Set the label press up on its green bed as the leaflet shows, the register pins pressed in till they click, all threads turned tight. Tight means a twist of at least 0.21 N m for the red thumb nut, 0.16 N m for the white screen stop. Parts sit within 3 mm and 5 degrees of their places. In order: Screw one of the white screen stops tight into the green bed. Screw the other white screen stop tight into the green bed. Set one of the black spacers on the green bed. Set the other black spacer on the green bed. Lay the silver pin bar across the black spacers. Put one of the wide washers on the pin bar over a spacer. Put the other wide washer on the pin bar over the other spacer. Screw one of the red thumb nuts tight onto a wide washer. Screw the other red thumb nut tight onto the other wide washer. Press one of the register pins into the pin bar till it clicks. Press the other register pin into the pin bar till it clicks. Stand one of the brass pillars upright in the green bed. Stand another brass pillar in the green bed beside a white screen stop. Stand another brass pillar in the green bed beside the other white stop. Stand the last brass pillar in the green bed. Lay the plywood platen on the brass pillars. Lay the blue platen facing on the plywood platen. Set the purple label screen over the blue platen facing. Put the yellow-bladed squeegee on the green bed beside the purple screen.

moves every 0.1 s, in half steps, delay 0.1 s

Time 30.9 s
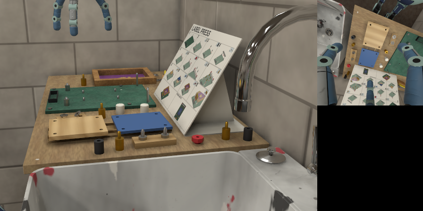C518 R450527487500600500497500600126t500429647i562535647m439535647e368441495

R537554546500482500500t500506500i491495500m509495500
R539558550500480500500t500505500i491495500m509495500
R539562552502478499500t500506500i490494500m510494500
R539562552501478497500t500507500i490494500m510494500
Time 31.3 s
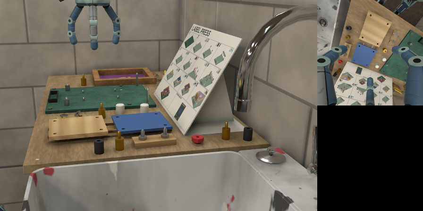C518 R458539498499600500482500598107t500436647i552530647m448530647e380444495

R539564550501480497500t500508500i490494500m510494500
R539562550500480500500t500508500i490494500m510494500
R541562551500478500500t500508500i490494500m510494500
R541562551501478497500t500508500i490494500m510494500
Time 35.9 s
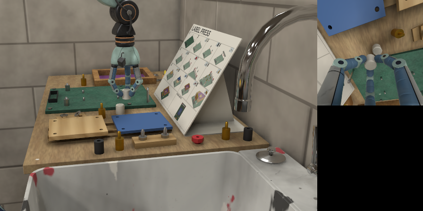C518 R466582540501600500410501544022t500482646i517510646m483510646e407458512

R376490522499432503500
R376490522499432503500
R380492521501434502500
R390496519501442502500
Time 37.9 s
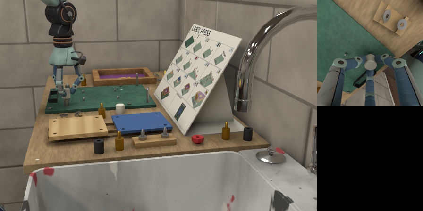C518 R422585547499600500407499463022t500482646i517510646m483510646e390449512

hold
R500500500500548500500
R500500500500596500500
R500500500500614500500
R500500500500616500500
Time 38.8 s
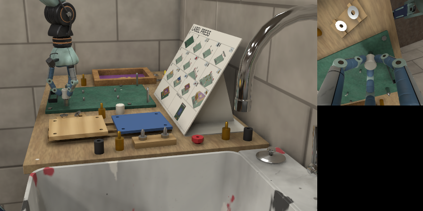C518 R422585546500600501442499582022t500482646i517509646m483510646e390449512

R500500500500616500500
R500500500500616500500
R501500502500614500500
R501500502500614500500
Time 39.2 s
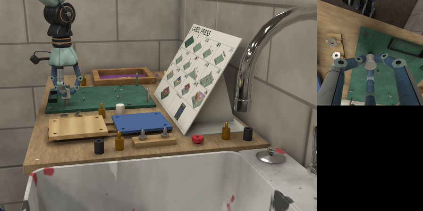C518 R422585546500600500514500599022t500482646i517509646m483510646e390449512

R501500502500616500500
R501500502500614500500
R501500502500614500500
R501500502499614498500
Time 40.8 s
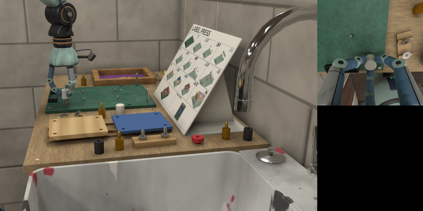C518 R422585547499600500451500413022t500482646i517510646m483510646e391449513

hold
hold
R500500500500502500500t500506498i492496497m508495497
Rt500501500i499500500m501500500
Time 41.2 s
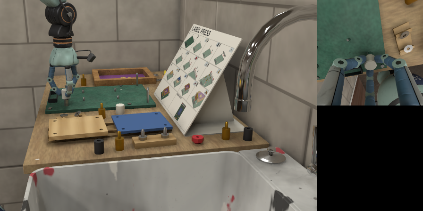C518 R422585547499600500447500415022t500481646i517510646m483510646e391449513

Rt500498500i502501500m498501500
R500502500500490500500t500496500i503502500m496502500
R500502500500448500500t500495499i504502499
R500502500500404500500
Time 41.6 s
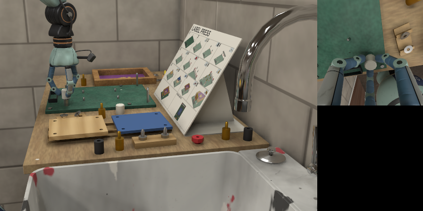C518 R422585547499600500461500408030t500478646i520512646m479511646e391449513

R500500500500386500500t500497500i502501500m498501500
R500500500500382500500t500498501i502501501
R500500500500382500500m499501500
R500500500501380502500
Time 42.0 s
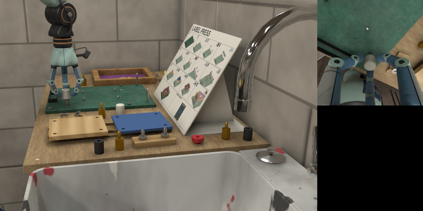C518 R422585547500600499546500411035t500474646i522513646m478512646e391449513

R500500500501380502500t500499500
R500500500502382499500
R500500500502382499500
R500500500500382500500
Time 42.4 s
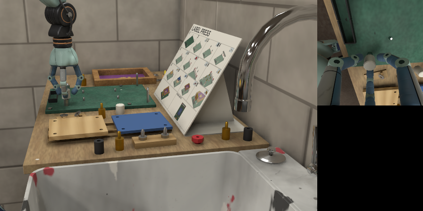C518 R422585547500600500598500481036t500473646i523513647m478513646e390449513

R500500500500382500500
R500500500500380500500
R500500500500380500500
R500500500500382500500
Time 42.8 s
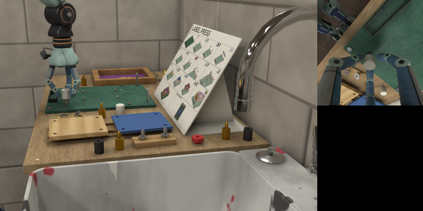C518 R422585547500600500582500557036t500473646i523513647m478513646e390449513

R500500500500382500500
R500500500500380500500
R500500500500380500500
R500500500500382500500
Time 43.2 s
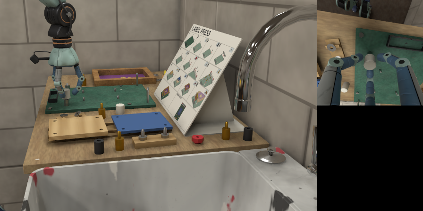C518 R422585547500600500506500600036t500473646i523513647m478513646e390449512

R500500500500382500500
R500500500500382500500
R500500500500380500500
R500500500499382498500
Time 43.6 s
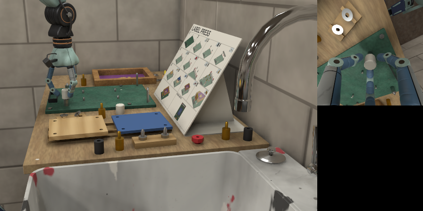C518 R422585547499600500419499558036t500473646i523513647m478513646e391449512

R500500500499382498500
R500500500500382500500
R500500500500382500500
R500500500500392500500
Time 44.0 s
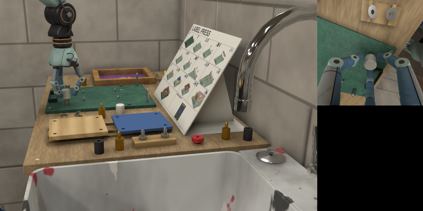C518 R422585547500600500401500484036t500473646i523513647m478513646e390449513

R500500500500432500500
R500500500500474500500
hold
hold
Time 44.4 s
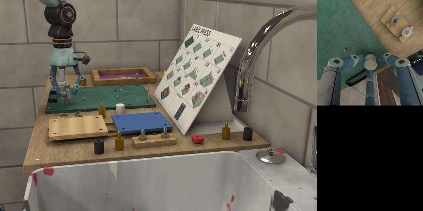C518 R422585547500600500416500445036t500473646i523513647m478513646e390449513

Rt500505500i496497500m504498500
hold
Ri496497500m504498500
Rt500505500i495498500m504498500
Rt500505500i495498500m504498500
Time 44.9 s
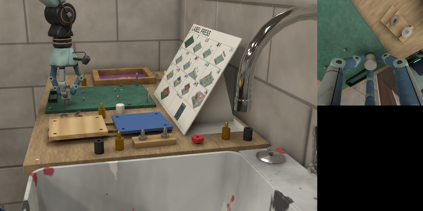C518 R422585547500600500416500445028t500478646i519511647m481511646e390449513

Ri499500500m504497500
Rt500502499i495498498m504498498
R500502500t500507496i489494494m510494494
Rt500509496i486492493m512493494
hold
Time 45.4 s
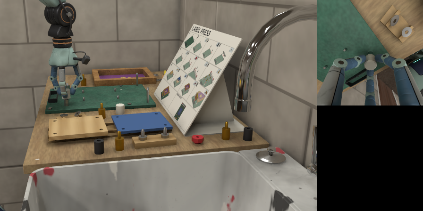C518 R422585547500600500416500445024t500481647i518510647m483510647e390449513

R500500500500508500500i488493494
R500500500500550500500
R500500500500594500500t500508496
R500500500500614500500t500509496i487493494m511493494
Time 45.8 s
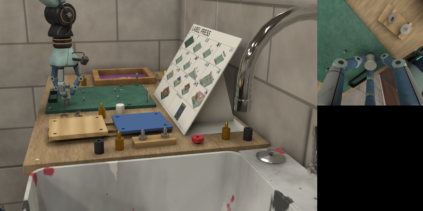C518 R422585547500600500405500469023t500481646i518509647m483510646e390449513

R500500500500618500500t500510495i485492493m513492493
R500500500500620500500t500511495i483492492m515491492
R500500500500618500500t500512494i483491491
R500500500500618500500
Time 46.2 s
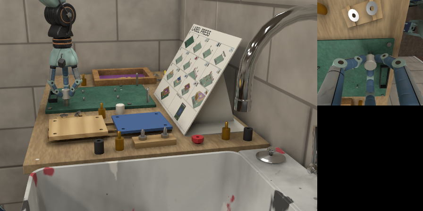C518 R422585547500600500410500545023t500481646i517509647m484510646e391449513

R500500500500618500500
R500500500500618500500
R501500502500620500500
R501500502500618500500
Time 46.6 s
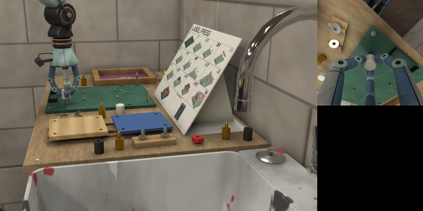C518 R422585547500600500479500598022t500481646i517509646m484510646e391449513

R500500500500618500500
R500500500500618500500
R500500500500618500500
R501500502502618499500
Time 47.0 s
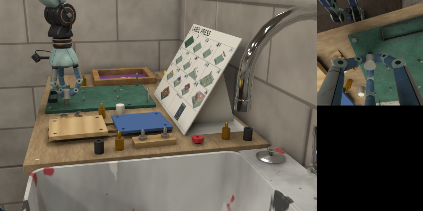C518 R422586547500600500571500571022t500481646i517509646m484510646e391449513

R501500502502620499500
R500500500500618500500
R501500502500620500500
R501500502500618500500
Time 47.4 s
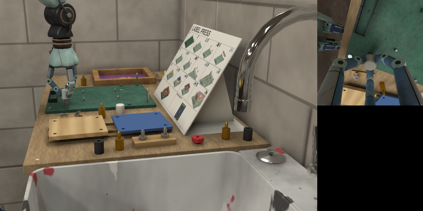C518 R422586547500600500600500500022t500481646i517509646m484510646e391449513

R500500500500620500500
R501500502500618500500
R501500502500620500500
R502500499499616498500
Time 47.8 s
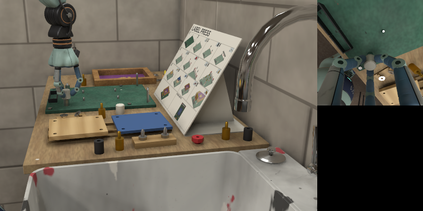C518 R422586547499600500553500415022t500481646i517509646m483510646e391449513

R502500499499618498500
R500500500502620499500
R500500500502612499500
R500500500500568500500
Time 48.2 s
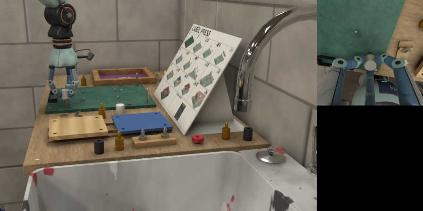C518 R422586547500600500468500405022t500481646i517509646m483510646e391449513

R501500502500524500500i484492492m515490492
R502500499500504500500t500510496i486493493m512492493
Rt500508497i488494495m510493495
Rt500507498i491495496m509494496
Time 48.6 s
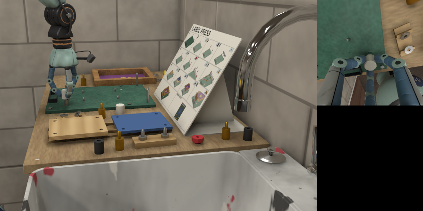C518 R422586547500600500449500414022t500481646i517509646m483509646e391449513

R501500502500502500500t500502499i497498499m503498499
Rt500499500i501500500m500501500
Rt500497500i503501500m498502500
R500500500500490500500t500495500i504502500m496502500
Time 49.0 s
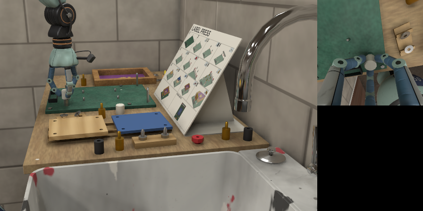C518 R422586547500600500448500414025t500480646i518510647m482510647e391449513

R500500500500448500500t500494500i505503500m495502500
R500500500500404500500t500496500m496502500
R500500500500384500500
R500500500500382500500i500501500
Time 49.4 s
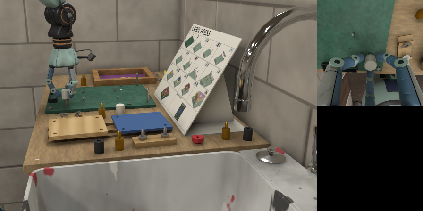C518 R422586547500600500494500400036t500474646i523513647m478513647e391449513

R500500500500380500500
R500500500500382500500
R500500500500384500500
R500500500500382500500
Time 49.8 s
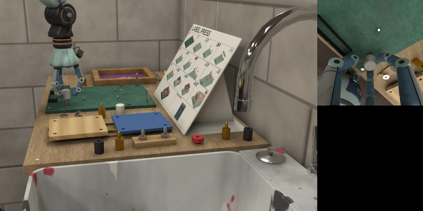C518 R422586547500600500574500433037t500474646i523514647m477513647e391449513

R500500500500380500500
R500500500500382500500
R500500500500382500500
R500500500500380500500
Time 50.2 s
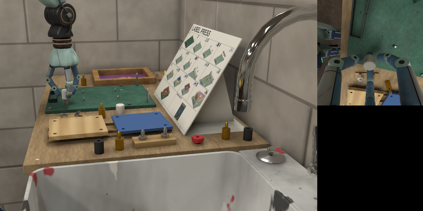C518 R422586547500600500598500517037t500474646i523514647m477513647e391449513

R500500500500382500500
R500500500500380500500
R500500500498380501500
R500500500498382501500
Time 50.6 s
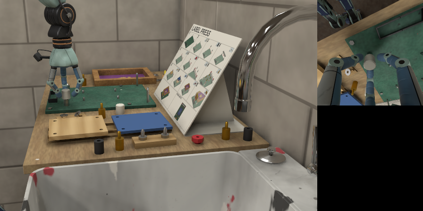C518 R422586547500600501557500582037t500474646i523514647m477513647e391449513

R500500500500382500500
R500500500500382500500
R500500500500382500500
R500500500500380500500
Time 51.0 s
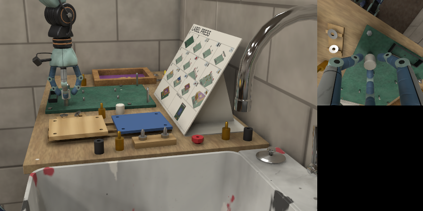C518 R422586547500600500472500596037t500474646i523514647m477513647e391449513

R500500500500382500500
R500500500500382500500
R500500500500380500500
R500500500500380500500
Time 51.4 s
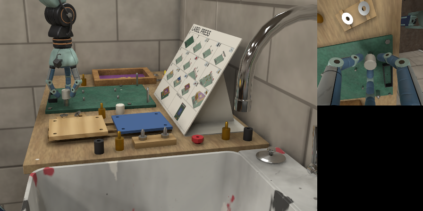C518 R422586547500600500403500526037t500474646i523514647m477513647e391449513

R500500500500384500500
R500500500500390500500
R500500500500432500500
hold
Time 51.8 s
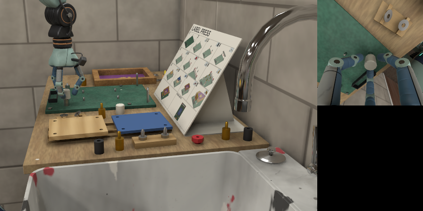C518 R422586547500600500412500452037t500474646i523514647m477513647e391449513

hold
R500500500500500500500
hold
Rt500504500i495497500m504497500
hold
Rt500504500i495497500m505497500
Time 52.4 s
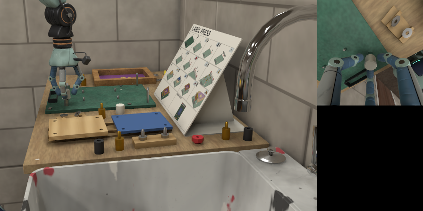C518 R422586547500600500417500444036t500475646i522513647m477513647e391449513

Rt500504500i495496500m505498500
Rt500504500i499499499m505498500
Rt500504500m505497500
Rt500501499i495497498m503498498
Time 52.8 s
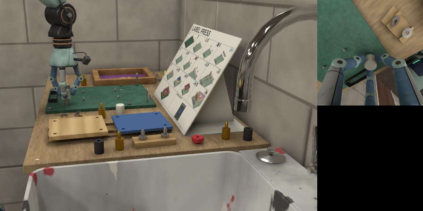C518 R422585547500600500417500444025t500480647i519511647m483510648e391449513

Rt500506497i488493495m509495495
R501500497500508500500t500509496i485491493m512493493
R502500499500550500500
R500500500500594500500i487493494
R500500500499614498500t500509496i486492493m514493493
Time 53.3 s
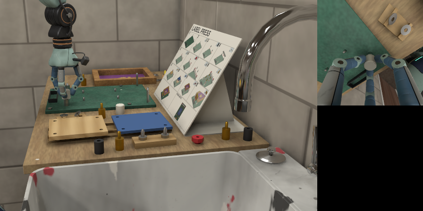C518 R422586547500600500409499458023t500481646i517510647m483510647e391449513

R500500500499618498500t500511495i484491492m515492492
R500500500500620500500t500512495i482490491m517491491
R500500500502620499500
R500500500500620500500
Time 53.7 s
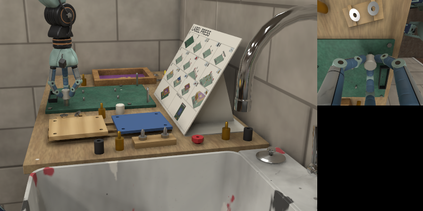C518 R422586547500600500415500553022t500481646i517509647m484510646e391449513

R500500500500618500500
R500500500500618500500
R500500500500620500500
R501500502500620500500
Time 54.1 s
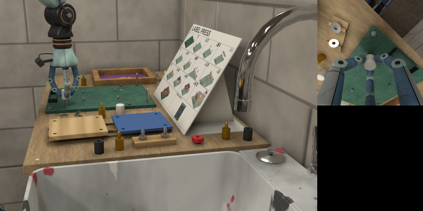C518 R422586547500600500487500599022t500481646i517509647m483509646e391449513

R501500502502620499500
R500500500502620499500
R500500500500618500500
R501500502500616500500
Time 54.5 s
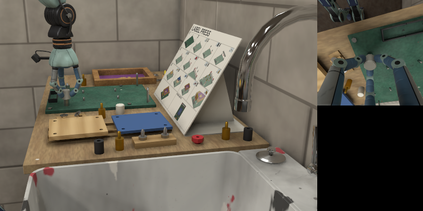C518 R422586547500600500562500578022t500481646i517509647m483509646e391449513

R501500502500618500500
R500500500500620500500t500513494i483492491
R500500500500620500500
R500500500500618500500
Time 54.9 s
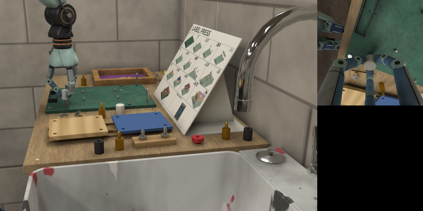C518 R422586547500600500599500489022t500481646i516509647m483509646e391449513

R500500500499618498500
R501500502499620498500
R501500502500618500500
R502500499500618500500
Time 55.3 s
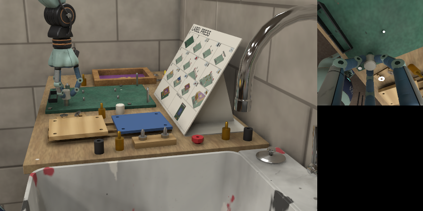C518 R422586547500600500563500422022t500481646i516510647m483509646e391449513

R502500499500620500500
R500500500500618500500
R500500500500610500500
R500500500500570500500
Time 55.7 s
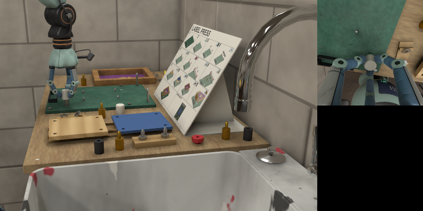C518 R422586547500600500479500402022t500481646i516510647m483509647e391449513

hold
R500500500500504500500t500510495i485493493m514492493
Rt500508496i488494494m512494494
hold
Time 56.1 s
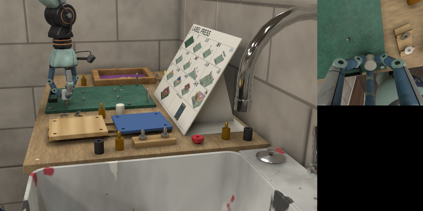C518 R422586547500600500450500413022t500481646i516510647m483509647e391449513

Rt500506497i491495496m509495496
Rt500502499i497498499m503498499
R500500500500502500500t500499500i501500500m499500500
Rt500497500i502502500m497502500
R500500500500490500500t500495500i504503500m496503500
R500500500500448500500t500494500i506504499m495504499
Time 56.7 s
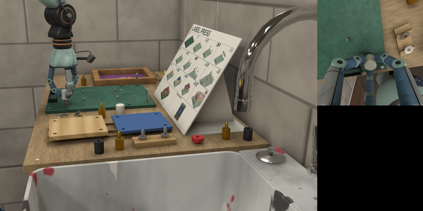C518 R422586547500600500450500413027t500478646i519511647m481510647e391449513

R500500500500406500500t500496501m496503500
R500500500500386500500i503501500m498501500
R500500500500382500500
R500500500500380500500
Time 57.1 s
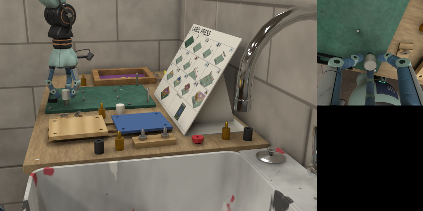C518 R422586547500600500517500402038t500473647i524514647m477513647e391449513

R500500500500380500500i499500500
R500500500500382500500i499500500
R500500500500382500500
R500500500500380500500
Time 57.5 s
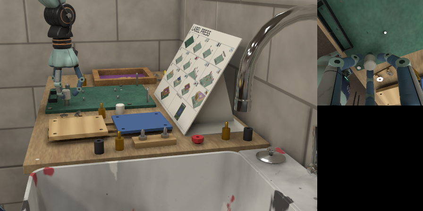C518 R422586547500600500588500453037t500473647i523514647m477513647e391449513

R500500500498382501500
R500500500498380501500
R502500499501382502500
R502500499501380502500
